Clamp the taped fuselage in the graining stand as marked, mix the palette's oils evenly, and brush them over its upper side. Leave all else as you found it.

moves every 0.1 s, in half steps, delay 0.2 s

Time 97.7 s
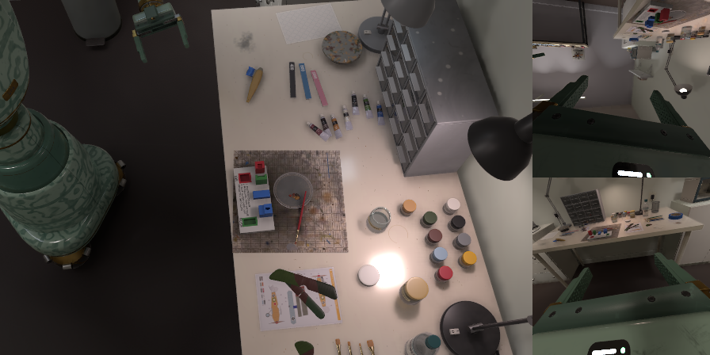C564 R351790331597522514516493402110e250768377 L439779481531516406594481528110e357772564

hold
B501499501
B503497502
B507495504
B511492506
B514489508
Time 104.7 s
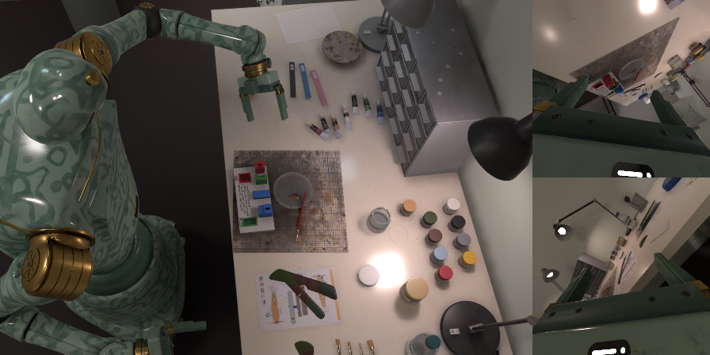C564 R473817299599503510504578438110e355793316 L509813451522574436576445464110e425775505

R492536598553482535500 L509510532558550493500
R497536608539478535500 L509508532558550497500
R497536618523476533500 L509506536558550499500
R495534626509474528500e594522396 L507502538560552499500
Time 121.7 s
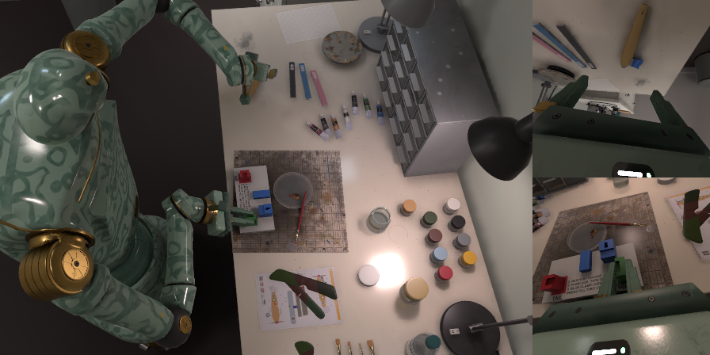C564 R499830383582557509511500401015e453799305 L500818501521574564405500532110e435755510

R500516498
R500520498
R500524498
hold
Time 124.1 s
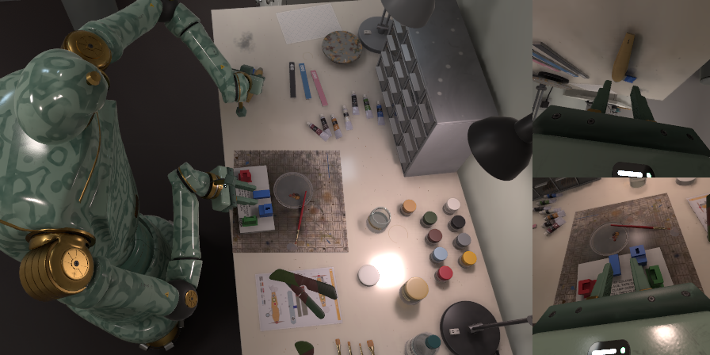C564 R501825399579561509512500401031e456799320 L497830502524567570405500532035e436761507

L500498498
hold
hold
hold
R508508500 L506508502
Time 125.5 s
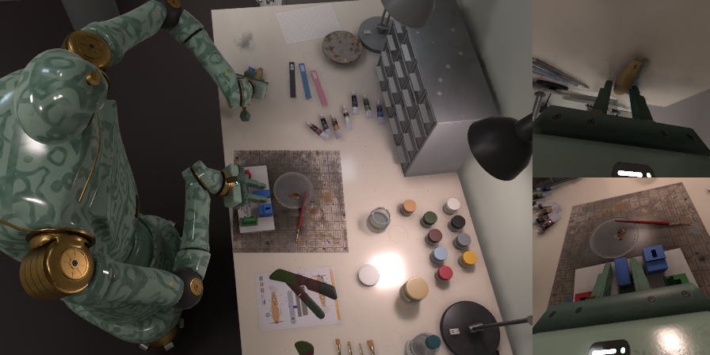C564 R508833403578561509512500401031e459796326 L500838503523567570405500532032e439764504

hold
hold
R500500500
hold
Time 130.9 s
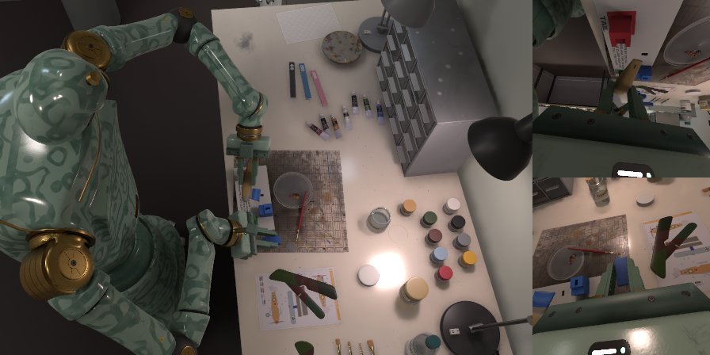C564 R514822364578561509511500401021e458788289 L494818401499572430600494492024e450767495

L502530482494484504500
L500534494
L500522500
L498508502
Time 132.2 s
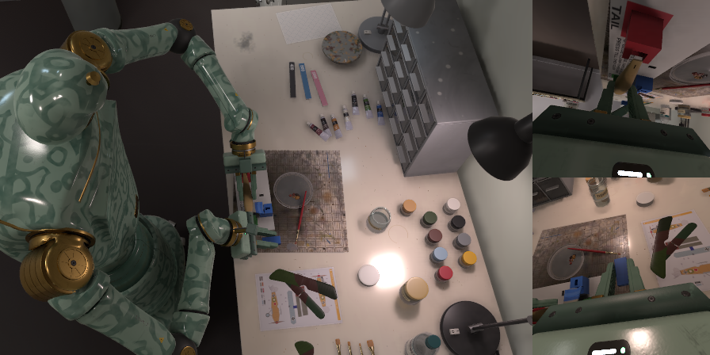C564 R514822364578561509511500401021e458788289 L495827395508568427599500512024e448774492

hold
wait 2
L500502500
L500506500498502500500
L498508500
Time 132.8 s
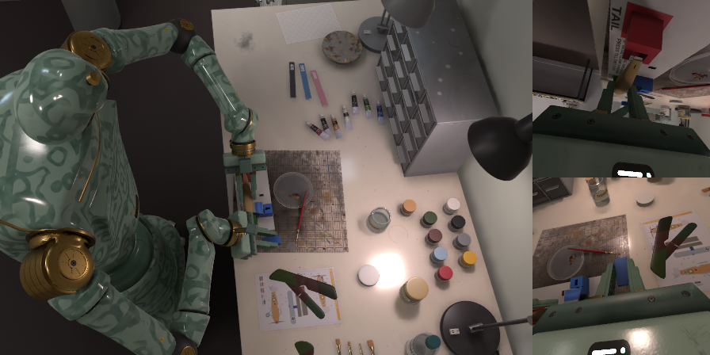C564 R514822364578561509511500401021e458788289 L495827395508569428599500512024e448774492

L498506500
L500504500
L500504500
hold
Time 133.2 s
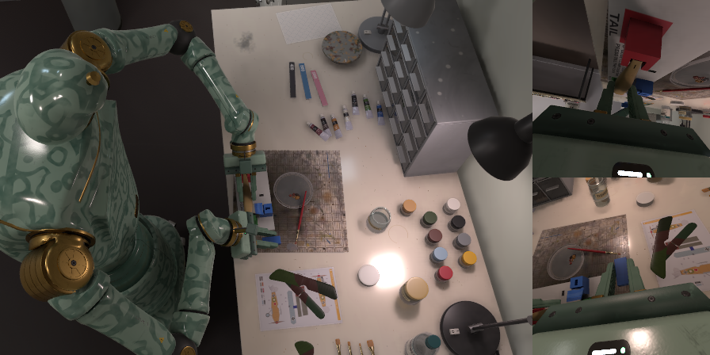C564 R514822364578561509511500401021e458788289 L495829395508568427599500511024e447775492

hold
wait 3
L500500500500500500510
L500500500500500500509
hold
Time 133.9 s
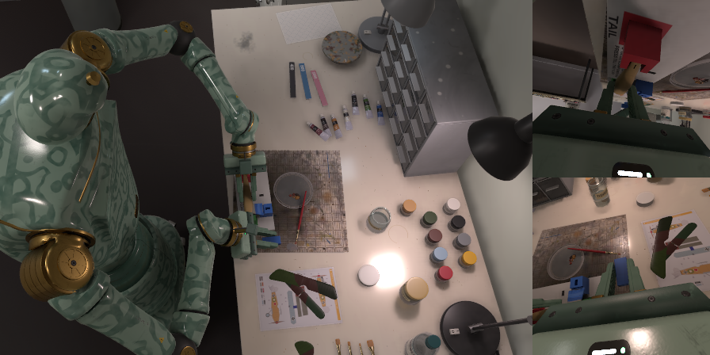C564 R514822364578561509511500401021e458788289 L495830395508568427599500511024e447775491

L498498500
L498488500
L498470500
L514458500500502498497
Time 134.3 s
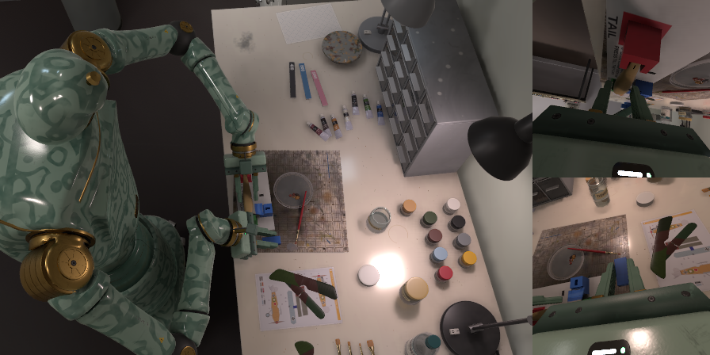C564 R514822364578561509511500401021e458788289 L495830395508568427599500511033e447775491

L538456497500504500500
L564468492500508500497
L588492490500510500500
R498498510 L602508490500510500497
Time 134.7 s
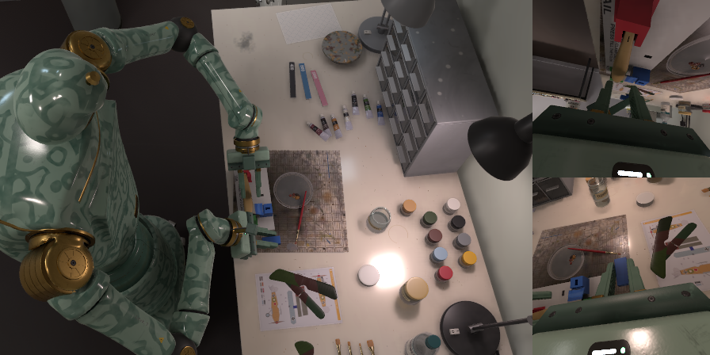C564 R514822364579561509511500401021e458788289 L498822395507568427600500509030e450772491

R497498528 L608512491498510500500
R495498550 L600518492498510500497
R496496572 L588526492500510500500
R494496580 L564532494502506500497
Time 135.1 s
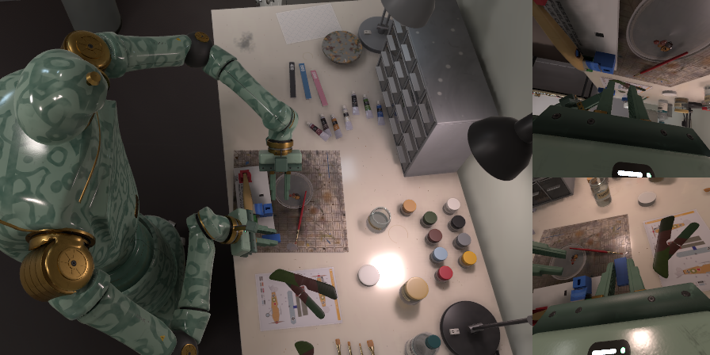C564 R514822367578561509511500401021e459789291 L519822393501567426600500501024e462772477

R492500578 L530538497
R492504564502498498500 L508532500500500498497
R493508546 L500518502
R497508526
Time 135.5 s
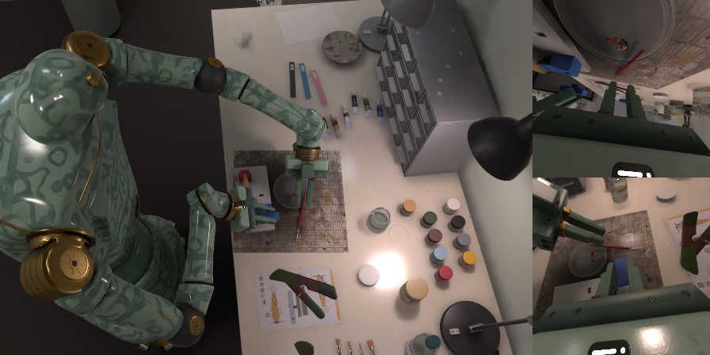C564 R513822383578561508511500401021e461793307 L533829392496567426600501496018e470772457

R496504512
hold
hold
hold
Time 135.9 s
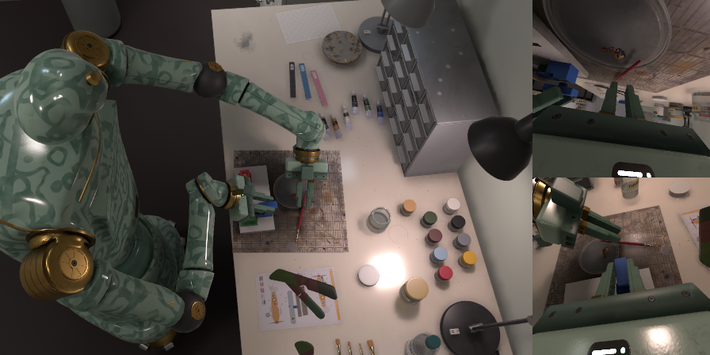C564 R512823390579561509511500401021e461794313 L533831392496567426600501496015e469773455

hold
R500498498
R500500498498500500500
R498502498
R498504500
R498506500
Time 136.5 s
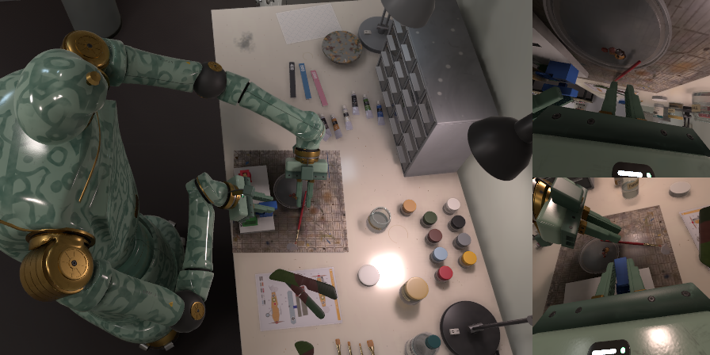C564 R512823390579561509512500401021e461794313 L533831392497567426600501496015e469773456

R500508500
R500510500
R500512500
R498512500
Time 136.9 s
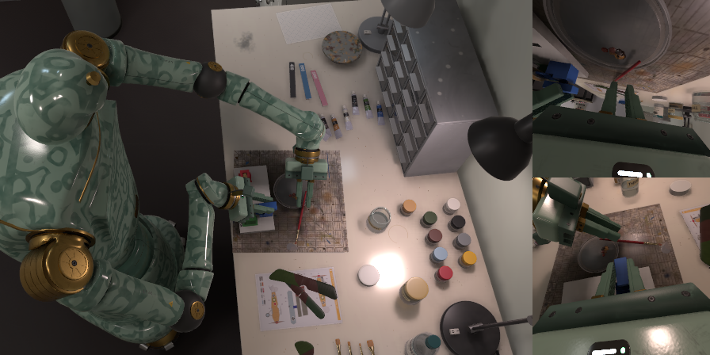C564 R512825390579561509512500401021e460794313 L533831392497567426600501496015e469773456

R498516500
R498520500
R498522500
hold
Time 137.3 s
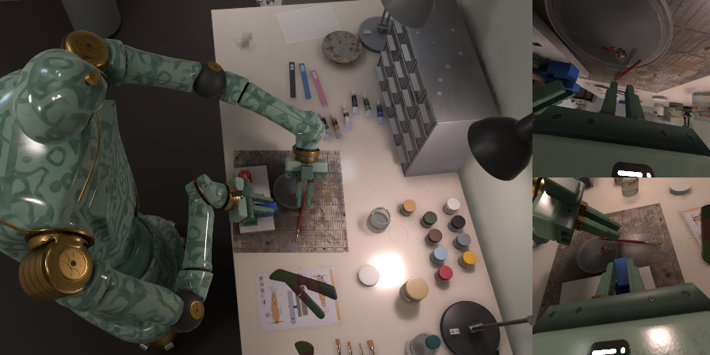C564 R512826390580560509511500401021e460794313 L533831392497567426600500496015e469773455

hold
R498510498 L502514490
R498502498498500504512 L502526482
R498500498 L500530484502500500500
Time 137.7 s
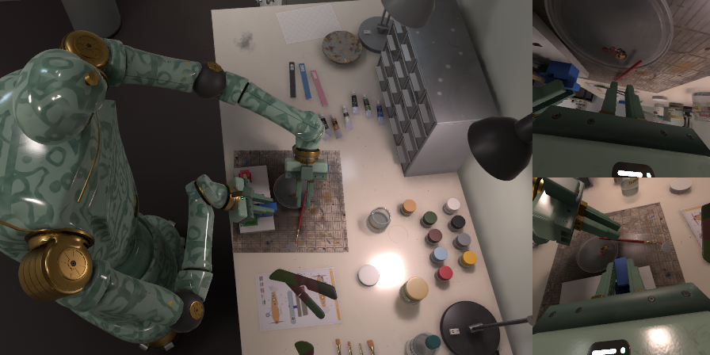C564 R512826390579560509511500401021e460795313 L533831392497567426600500496015e469773455

R500492500500500500500 L498524494
R500480502 L498514498
R500468502 L500504500
R500462500
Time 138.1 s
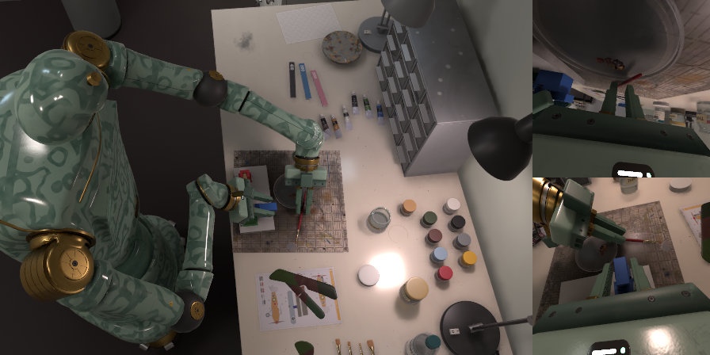C564 R512826390579561509511500401033e460795313 L533837389496567426600501496015e470775449

R500464500
R500478500
hold
hold
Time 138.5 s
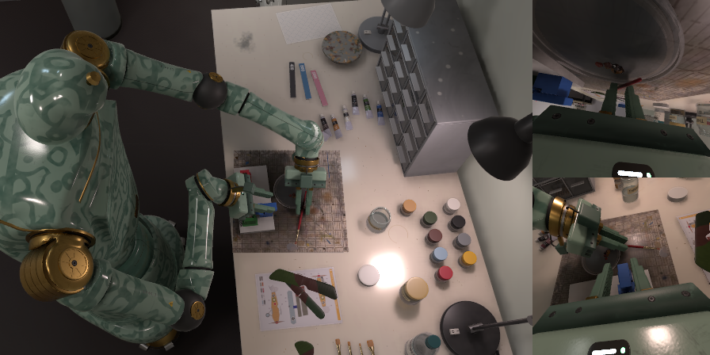C564 R512819390578561509511500401033e461794314 L533838389497567426600501496015e470775448

L500500500500500500485
hold
hold
L498498500
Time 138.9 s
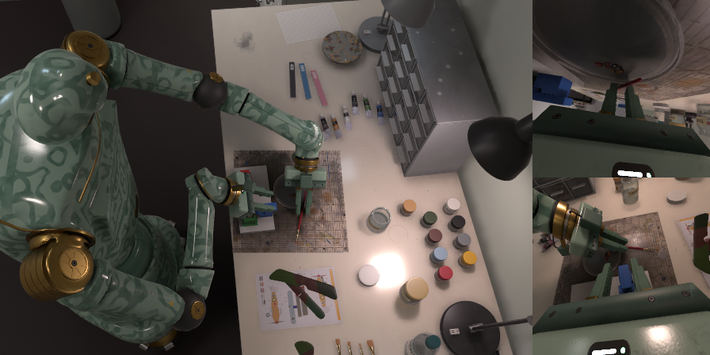C564 R512818390579561509511500401033e461794314 L533838389497567426600501496010e470775448

hold
hold
hold
R502500494504500504467 L500482500
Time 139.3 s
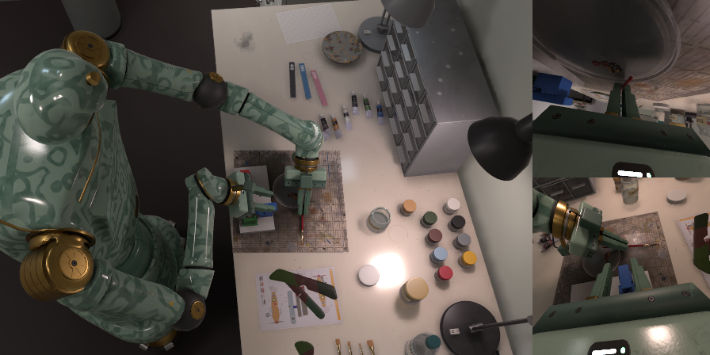C564 R512818390579561509511500401033e461794314 L533838389496567426600501496004e470775448

R508500490510500510500e509488478 L500462500500500498500
R512500486516500514500 L498450508504502490500
R514500482518500516500 L494450514508504482500
R516500482518500518500 L489466524511506472500
R516500482518500518500 L487486532515508462500
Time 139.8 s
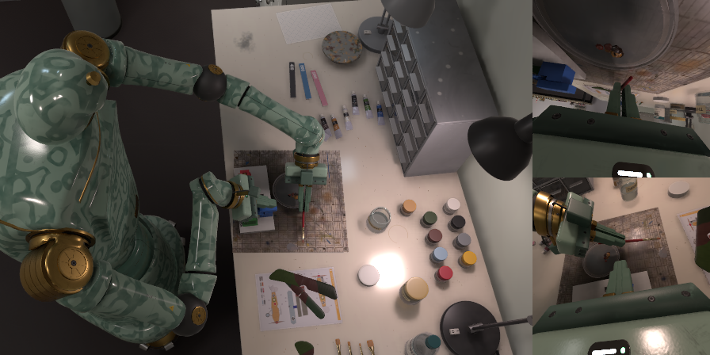C564 R514818388575565513511507401000e462792310 L533831390498569427600497495004e469773456

R516500482520500518500 L487494534517510456500
R516500482520500518500 L487494534519510456500
R516500486520500520500 L489494534519508456500
R520502492523500521500 L489494536517510456500
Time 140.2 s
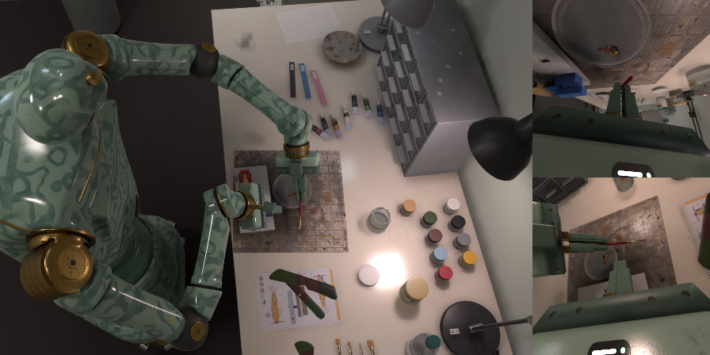C564 R517818384566572523509523403000e463789302 L531827396514575435595471488004e464772472

R524506503523500521500 L489492536519510454500e467494551
R526508515525500521500 L487492534519510454500
R531510529529500523500 L489490534519508456500
R537514541531502527500 L489490536519508454500
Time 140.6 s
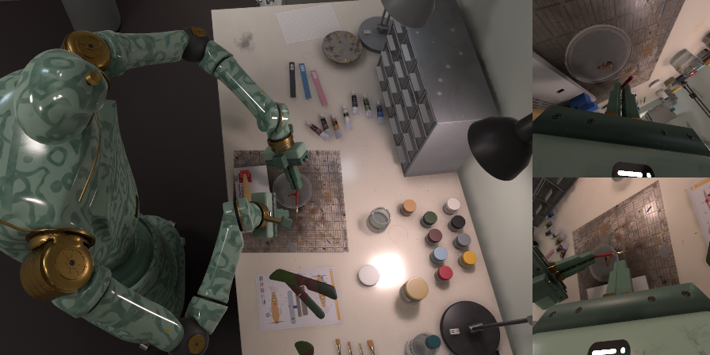C564 R522819382554576536504540408000e464786297 L528825404536575444579443476004e457771484

R539518551531502527500 L489490534519510454500
R539518555531500527500 L489488534519510454500
R539516555531500527500 L489488534519508454500
R537518555531500527500 L487488534519508456500
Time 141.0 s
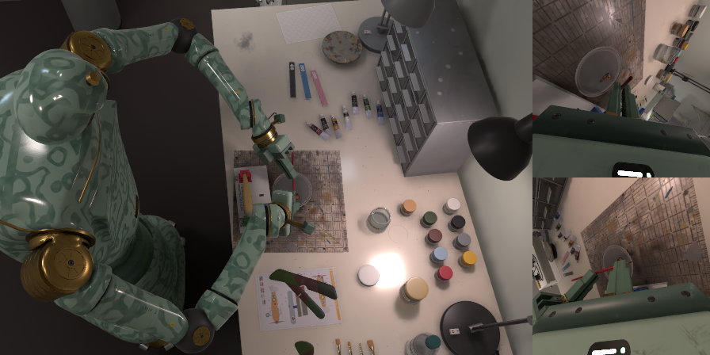C564 R530823391539576552493559420000e467785302 L526823412557566451554425462004e448774492

R525528553522500519500 L489488530517508460500
R513536550514500512500 L491492524513506466500
R503536540 L494508514508504480500
R497528530 L498520506504502490500
